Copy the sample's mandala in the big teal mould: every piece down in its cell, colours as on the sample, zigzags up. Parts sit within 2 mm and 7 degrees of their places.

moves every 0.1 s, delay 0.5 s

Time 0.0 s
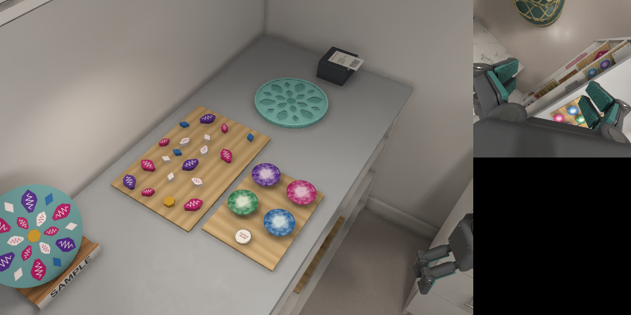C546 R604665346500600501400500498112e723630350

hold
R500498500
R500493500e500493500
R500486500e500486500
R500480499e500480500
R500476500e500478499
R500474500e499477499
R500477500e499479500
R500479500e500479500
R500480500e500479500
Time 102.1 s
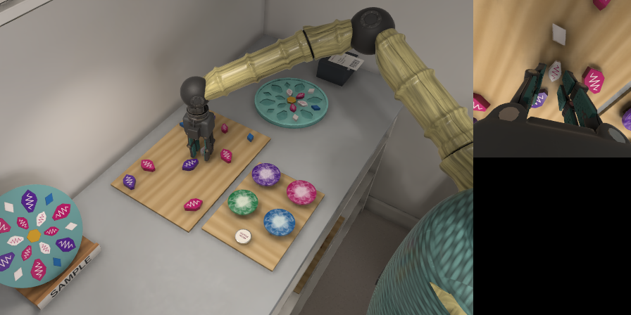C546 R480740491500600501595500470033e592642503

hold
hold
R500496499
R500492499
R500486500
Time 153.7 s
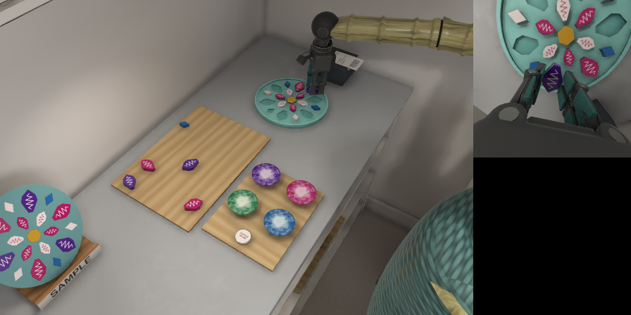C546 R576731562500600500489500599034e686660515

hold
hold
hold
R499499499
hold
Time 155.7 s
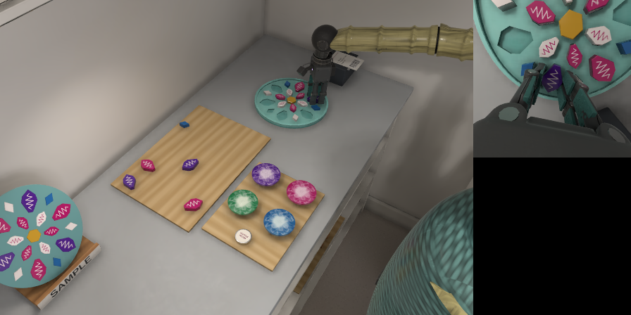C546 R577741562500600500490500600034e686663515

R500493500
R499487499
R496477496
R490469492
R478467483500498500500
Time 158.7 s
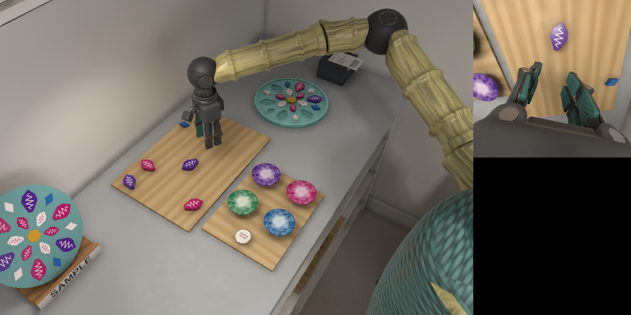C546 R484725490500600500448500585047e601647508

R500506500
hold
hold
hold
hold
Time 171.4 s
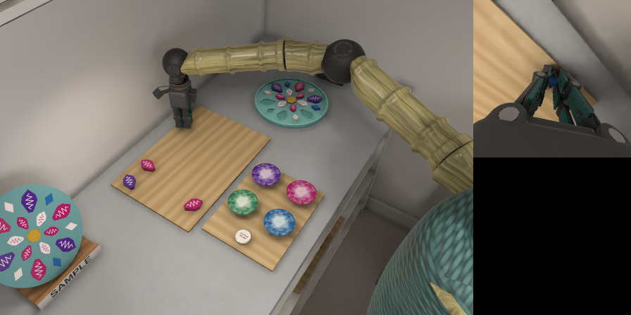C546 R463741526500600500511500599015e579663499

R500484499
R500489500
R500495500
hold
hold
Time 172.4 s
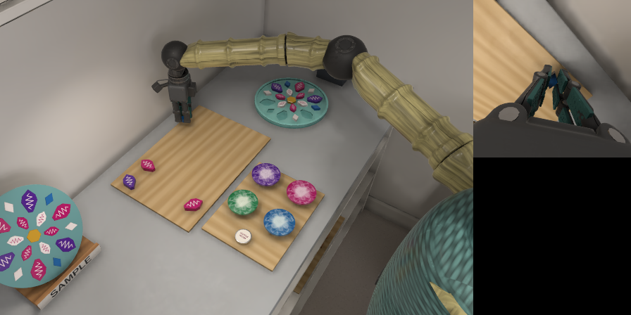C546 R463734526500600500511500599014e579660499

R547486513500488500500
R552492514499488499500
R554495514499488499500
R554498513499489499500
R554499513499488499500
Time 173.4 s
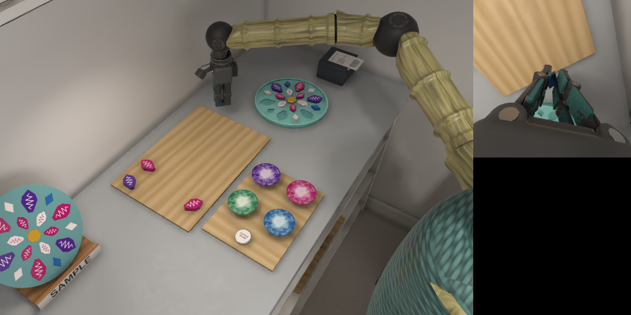C546 R498723535500600501476499597014e613651513

R539516510499489499500
R527519507500490499500
R516521504500492500500
R507518501500495500500
R502512500
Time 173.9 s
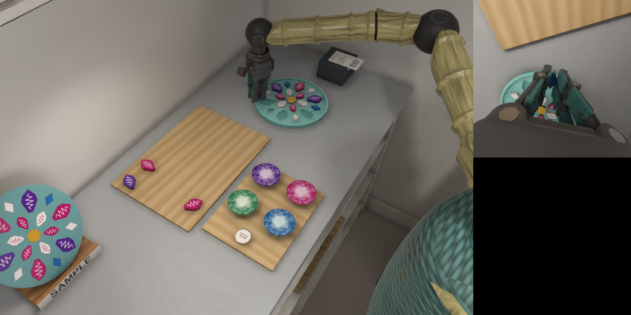C546 R526726543500600500455499589014e641652519

R500505499
hold
hold
R500499500
R500500500
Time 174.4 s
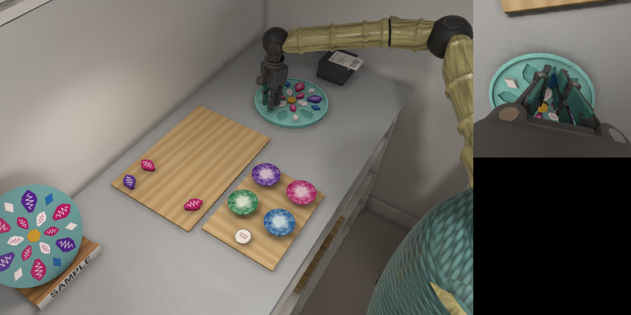C546 R537736547500600500443500582014e652657520

R498504500
R497508500
R498509500
R500508499
R500506499
R500505499
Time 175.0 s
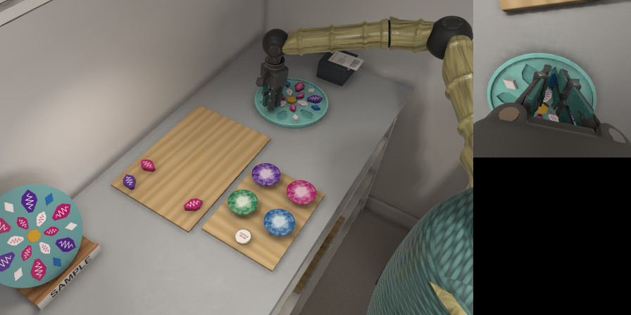C546 R537736547500600500443500582014e652657520

hold
R500501500
hold
hold
hold
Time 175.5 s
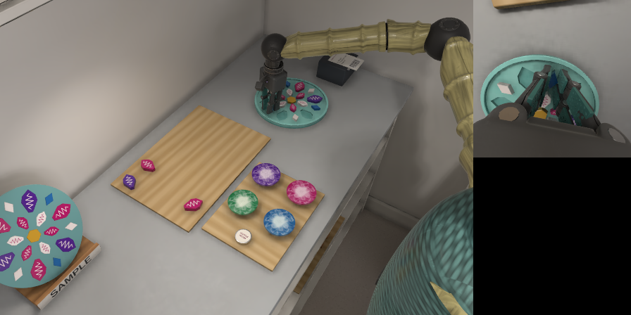C546 R536741547500600500443500582014e651659520

hold
R500500499500500500510
R500500499500500500505
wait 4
R499496500
R499490500e502500500
R498482497
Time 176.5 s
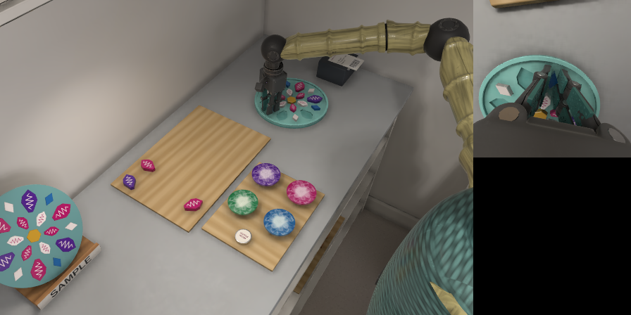C546 R536742547500600500443500582014e651659520

R496473493
R490468483
R483470470
R477477460501501499528
R474485455500502499500
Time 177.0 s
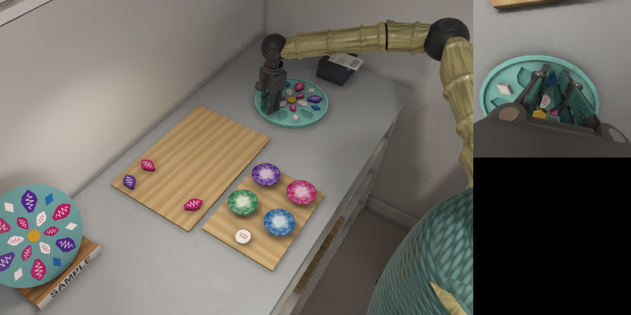C546 R536740547500600500443500582019e651659520

R473492453500503500500
R472496452e475496498
R472499452500502500500
R473500453499503500500
R472500452499503500500
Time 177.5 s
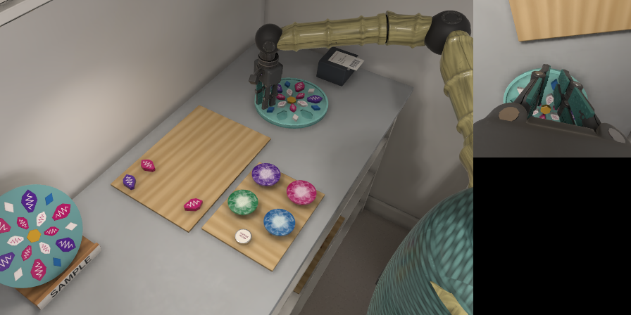C546 R530726535500600501443500582022e648652519

R473499452
R473500452500502500500
R473500453500503500500
R472500452e465497491
R472499453499502500500
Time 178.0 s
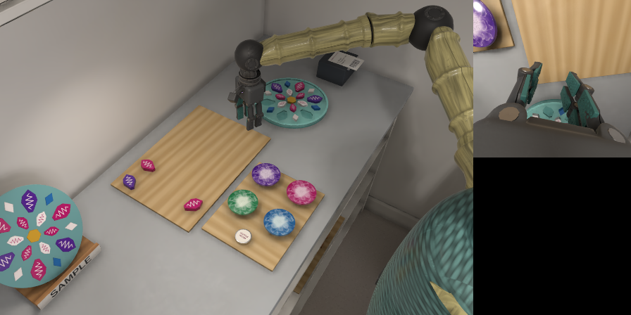C546 R515724509500600501447500585047e634648517

R473500453499503500500
R473500453500503501500
R473501452500502501500
R472503453500502500500
R474506456500502500500
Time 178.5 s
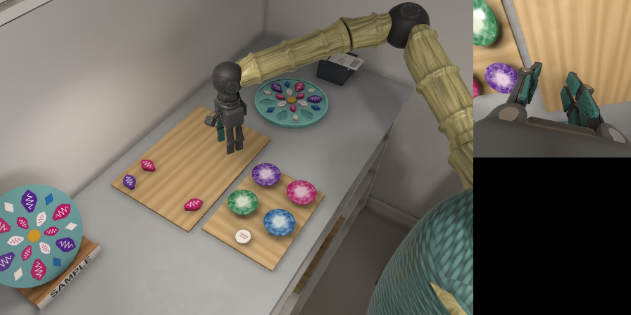C546 R501724483500600501451500587047e615644512

R477510460500502500500e466505484
R482513468500502501500
R488518478500502501500
R493518487
R497514495
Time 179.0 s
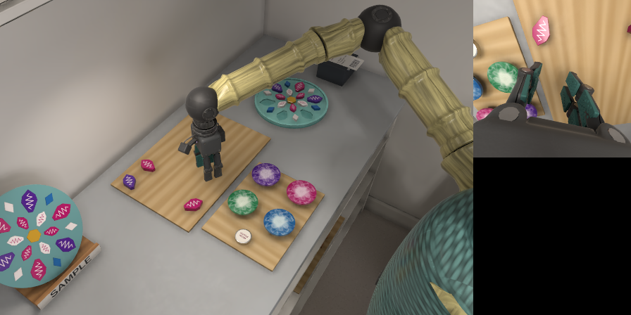C546 R487725458501600500455500589047e594642503

R500508499
R501503500
hold
hold
R499506499499501500500
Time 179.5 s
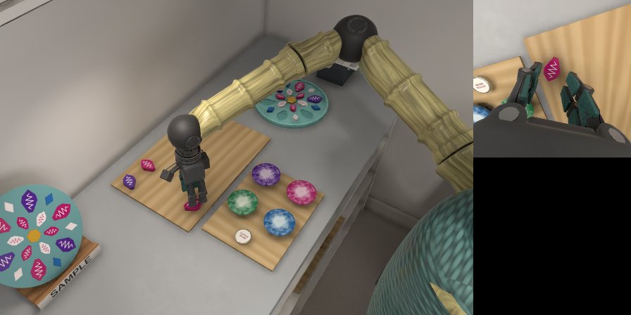C546 R478732442500600501458499591047e581645497

R498512498
R498513499
R499510500
R500506500
R500504500
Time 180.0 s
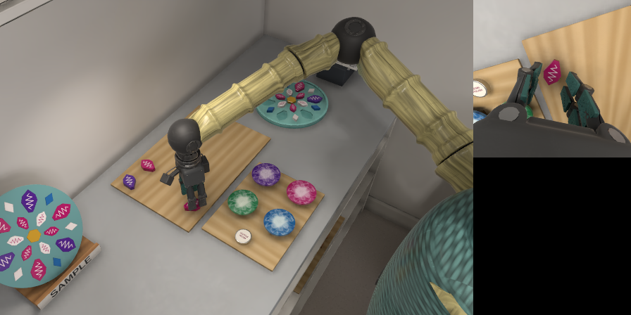C546 R478734442500600501458499591047e580646497

R500502500
hold
R500500500501500500460
R500500500501500500460
R500500499500500500460
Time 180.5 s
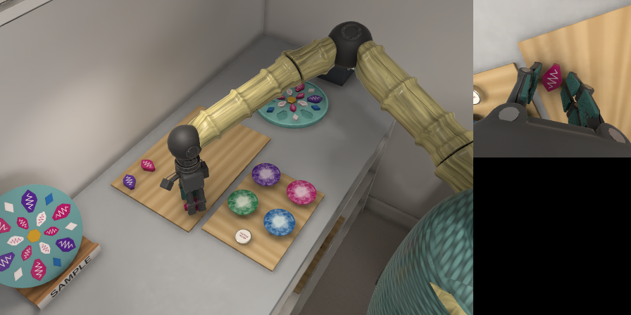C546 R477740442500600500459500591047e579649497

R500500500500500500490
R500499500500500500490
R500496500500500500490
R500492500
R500486500
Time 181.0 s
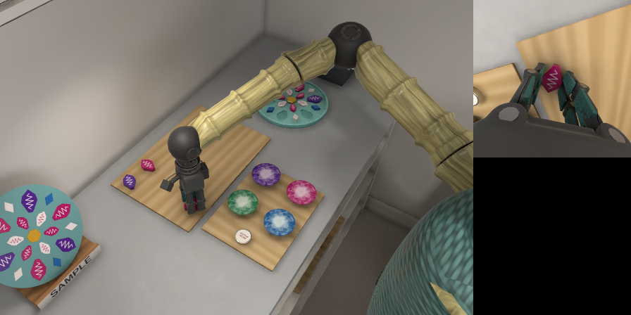C546 R477741442500600501459500591034e579649496

R500483499
R500488499
hold
hold
hold
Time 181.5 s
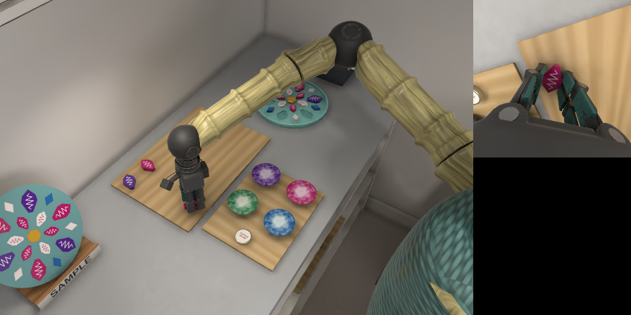C546 R477738442500600500459500591034e580647496

hold
R501494501500503500500
R503488503500506500500
R509482509500510500500
R517479517500513500500
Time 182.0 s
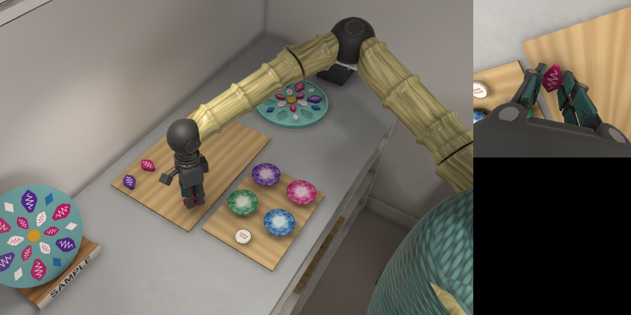C546 R477734442500600500459500591034e580646496

R526482528500514500500
R532487535500514499500e541494519
R536492539500514499500
R537496539500514499500
R537498539500514499500
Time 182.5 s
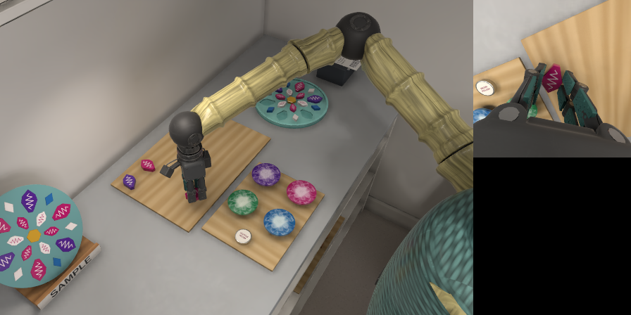C546 R481728446500600500472500596034e586641498

R537499540500514499500
R537500540500513499500
R537500539500513500500e546504512
R537499539501514500500e546505510
R537500539501514499500e545506508
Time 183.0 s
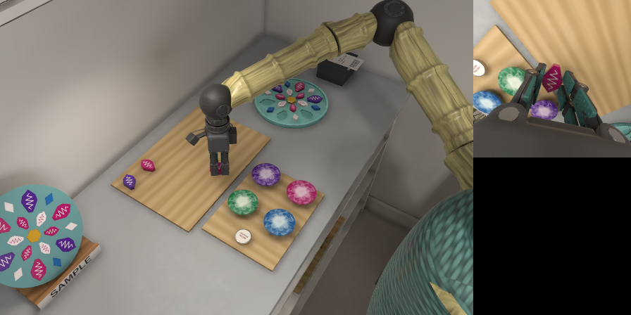C546 R500724466500600500498500600034e609639508

R537500540500514499500
R537499540500514499500
R537499539501514499500
R536499539501514500500
R536499539500514500500
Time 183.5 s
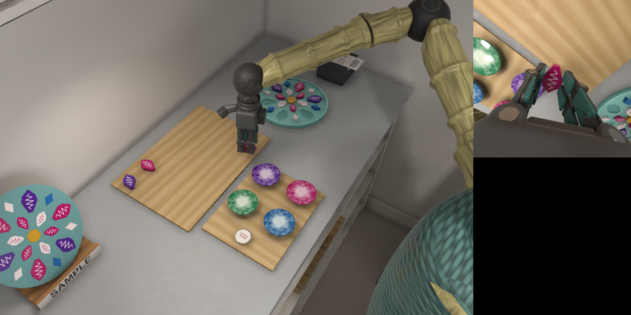C546 R518724486499600500521500598034e629640514

R536500539500513499500
R536500539501513499500e537511499
R536500539501514499500e536513498
R537503539500514500500
R536506538500514500500
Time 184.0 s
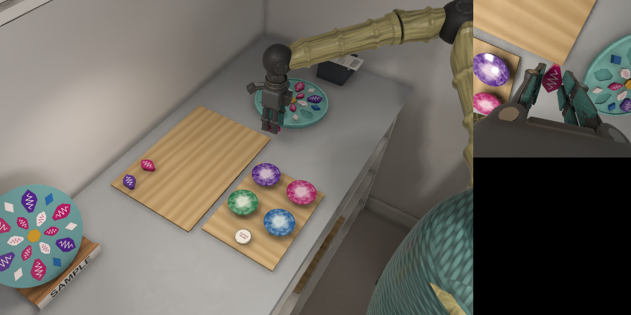C546 R539723511499600500548501588034e658644517

R532511534501514499500
R526515528501513499500
R518519520501512499500
R511520511501509500500
R505517505501505500500
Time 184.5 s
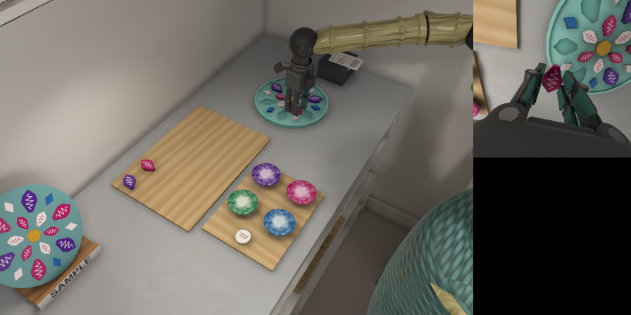C546 R557725530499600499567501574034e674649516

R501511501500503500500
R500505499
R499501499
hold
hold
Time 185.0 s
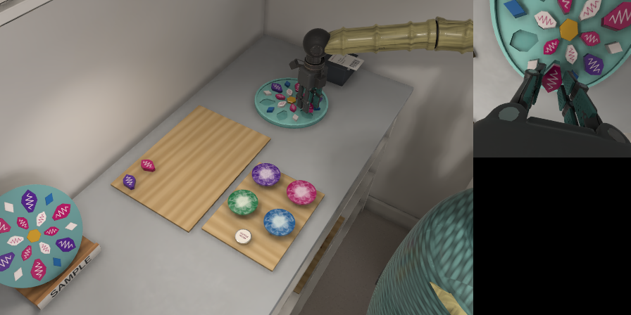C546 R568735543500600500581500558034e683655515

R500504499
R500509499
R499510499
R499508500
R500506499
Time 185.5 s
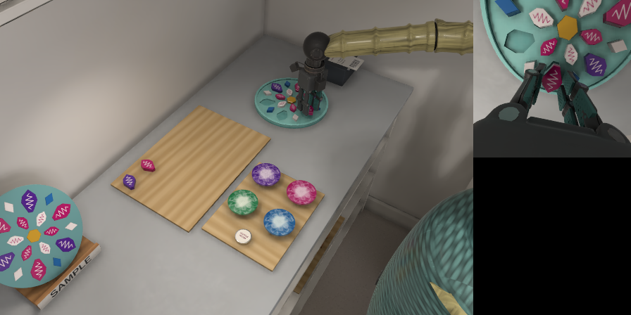C546 R568736542500600500582500557034e683655515

R500504499
R500504500
hold
hold
R500500500500500500510
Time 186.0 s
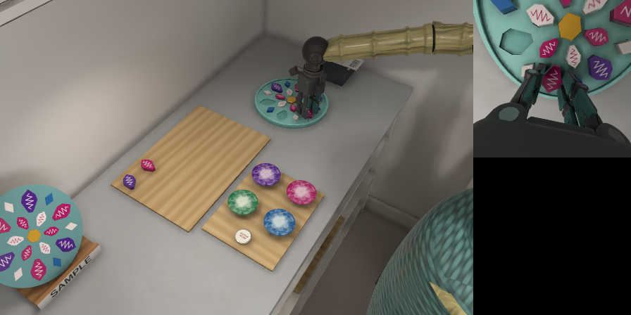C546 R568740543500600500582500557034e682656516

R500500500500500500506
hold
R499499499
R499496499
R499491499
R497482498
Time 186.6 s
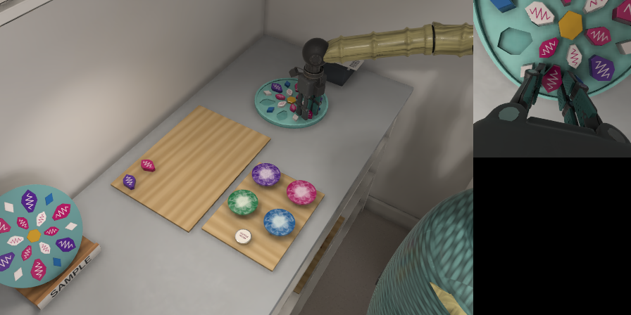C546 R568741542500600500582500557034e682656516

R493472496
R482468491e489489501
R469471485501499499500e474487504
R458479480500498499507
R452486477500497500500
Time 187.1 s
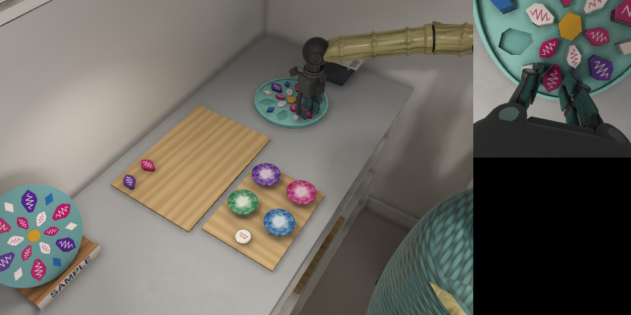C546 R568740543500600500582500557040e682656516

R451492476500496500500
R451496476500497500500
R450499476500497500500
R450500476500497500500
R450500476500497501500e453496498
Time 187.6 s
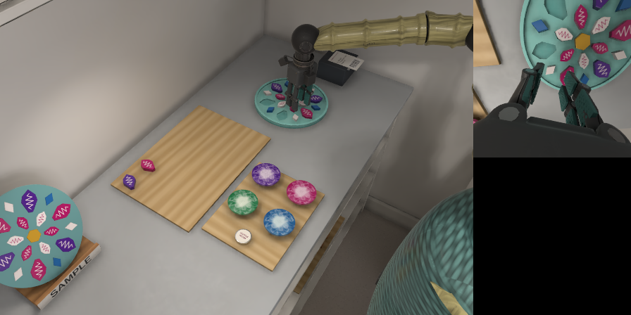C546 R555726536500600500581500558042e672650516

R451499476500497501500e454498497
R452500476500497501500e453499495
R450500476500496501500
R451501476500496500500
R451500477501497500500
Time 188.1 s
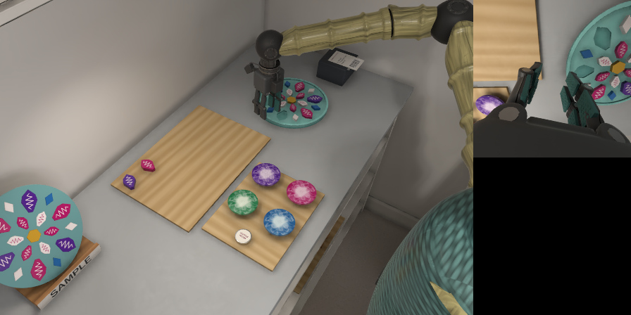C546 R529724523501600500578499563047e646643517

R451499476501497501500
R450500476500497501500
R450500476500497501500
R450500476500497501500
R451500476500497501500
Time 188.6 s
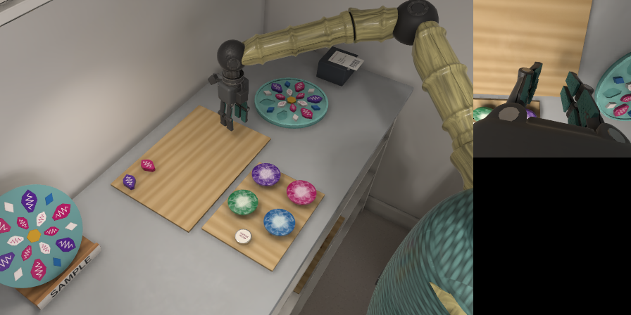C546 R500724509501600500573499568047e614641511

R451500477501497501500
R451502477501496501500
R450504476500496501500
R453506478500497501500
R458509480501497500500
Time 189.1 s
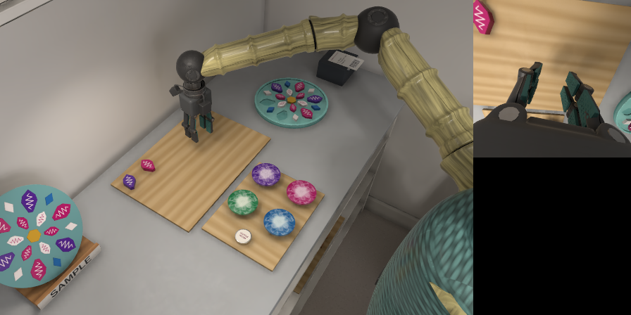C546 R476724496501600500569500572047e593643503

R466513484501497501500
R477518489501498501500
R488518496500499501500
R495515499500499501500
R499509500
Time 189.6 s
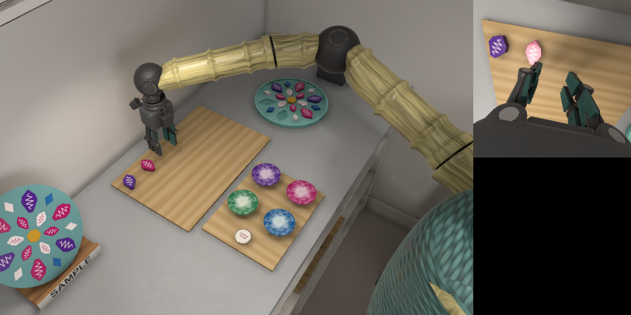C546 R450726483501600499565500576047e568649488

hold
hold
hold
hold
hold
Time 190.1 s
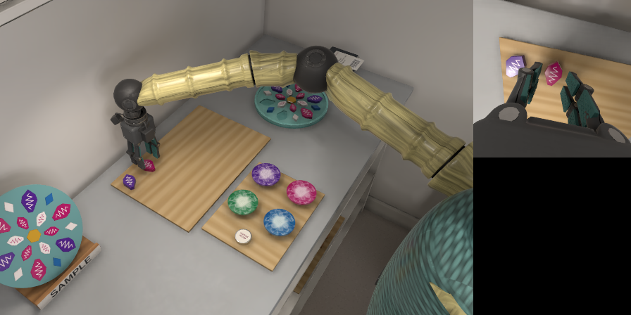C546 R439734478500600500562500579047e557656480

hold
hold
R500500500
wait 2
R501505502
R501510503500501500500
R501513502
R500511500
R500507499
R500503499
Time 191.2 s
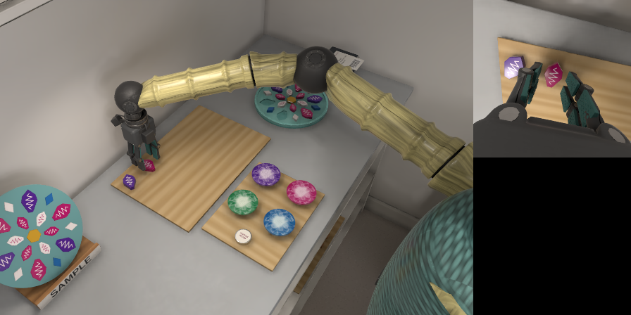C546 R439735478500600500562500579047e557657480

R500501500
R500500500500500500460
R500500500500500500460
R500500499500500500460
R500500500500500500490
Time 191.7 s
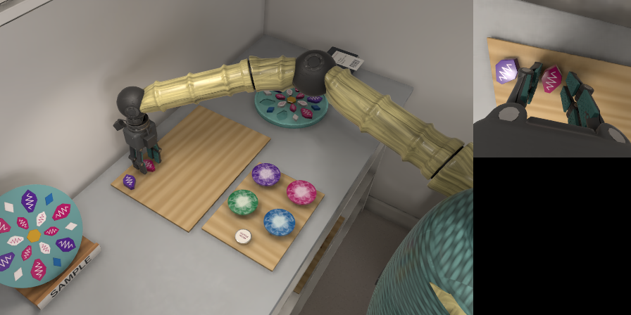C546 R439740479500600500562500578047e557659481

R500499500500500500490
R500496500500500500490
R500491499
R500486499
R500483500
